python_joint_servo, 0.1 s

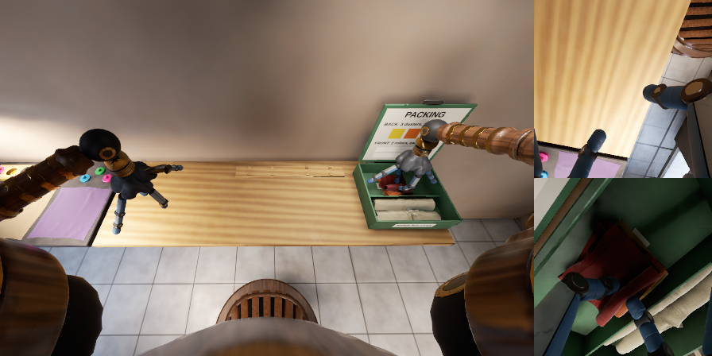R joints 61 88 -127 70 -77 66 6, 615 -619 63, -20 0 -98, -98 0 20, 20, tips 0 -20 179, 147 0 157, 0 20 179, -145 0 158. L joints 89 75 -101 131 -109 92 -77, 461 413 208, 0 0 -100, -50 -86 0, 79, tips 0 50 179, 146 0 157, 0 -49 179, -146 0 157. Torso joints 460. Base. Head 0 56. Camera 107 -1 872, 56 0 -83, 0 -100 0
right.servo_j([1.064, 1.531, -2.218, 1.226, -1.343, 1.153, 0.101])
right.gripper.move(0.020)
right.move_thumb(0.000, -0.020, 0.179)
right.move_index(0.147, 0.000, 0.157)
right.move_middle(0.000, 0.020, 0.179)
right.move_ring(-0.145, 0.000, 0.158)
left.servo_j([1.553, 1.301, -1.764, 2.286, -1.899, 1.598, -1.343])
left.gripper.move(0.079)
left.move_thumb(0.000, 0.050, 0.179)
left.move_index(0.146, 0.000, 0.157)
left.move_middle(0.000, -0.049, 0.179)
left.move_ring(-0.146, 0.000, 0.157)
torso.move(0.460)
base.move(0.000, 0.000, 0.000)
head.move(-0.001, 0.978)

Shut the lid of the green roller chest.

right.servo_j([1.065, 1.531, -2.218, 1.225, -1.343, 1.154, 0.099])
right.gripper.move(0.024)
right.move_thumb(0.000, -0.022, 0.179)
right.move_index(0.145, 0.000, 0.158)
right.move_middle(0.000, 0.022, 0.179)
left.gripper.move(0.080)
left.move_middle(0.000, -0.050, 0.179)
